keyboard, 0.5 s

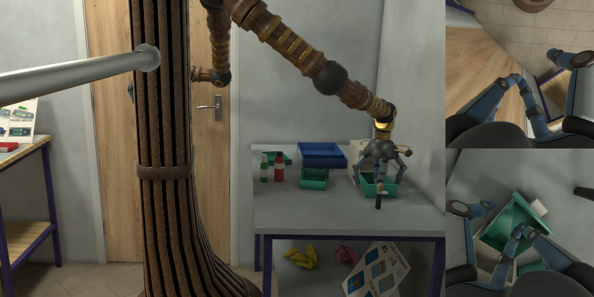R 616 604 1619, 0 100 4, -100 0 4, 134, tips 0 -77 178, 6 0 182, 0 77 179, -6 0 182. L -413 420 2162, 0 100 0, -1 0 -100, 150, tips 0 85 178, 8 0 181, 0 -85 179, -4 0 181. Base. Camera 1460, 0 28 96, 100 1 0

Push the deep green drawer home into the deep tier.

R> r25 s5 i1 x4 L> x1
